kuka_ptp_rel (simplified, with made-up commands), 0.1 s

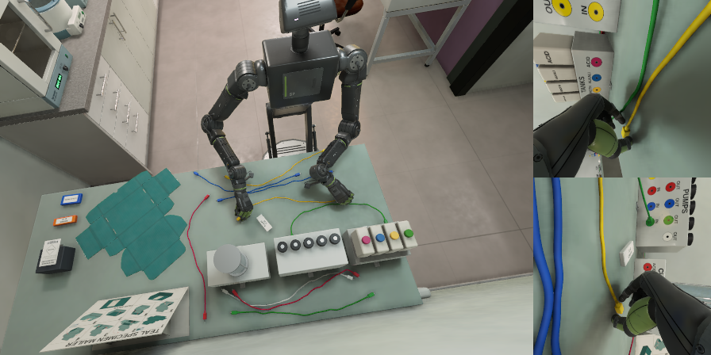R joints 3 44 -19 102 9 -41 -16, 507 -366 12, 44 -54 -72, 77 63 0, 14, tips 14 26 124, 15 67 126, 7 43 74, -10 40 66, -22 39 60. L joints 26 4 -46 83 -36 -99 27, 492 164 13, -8 71 -70, -99 -12 -1, 13, tips 14 -27 124, 15 -67 126, 7 -43 74, -10 -40 66, -22 -39 59. Torso joints 461. Base. Camera 867 -200 1175, -42 -1 -91, 14 99 -7

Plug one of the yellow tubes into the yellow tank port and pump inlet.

R: PTP_REL {A1 0.05, A2 0.03, A3 -0.01, A4 0.04, A5 0.06, A6 -0.06, A7 -0.01}
R: GRIP(6.4)
R: SET_thumb({thumb_x 0.0, thumb_y 2.5, thumb_z 0.0})
R: SET_index({index_x 0.4, index_y -3.0, index_z -0.1})
L: GRIP(6.2)
L: SET_thumb({thumb_x -0.4, thumb_y -2.7, thumb_z -0.1})
L: SET_index({index_x 0.0, index_y 2.8, index_z 0.0})
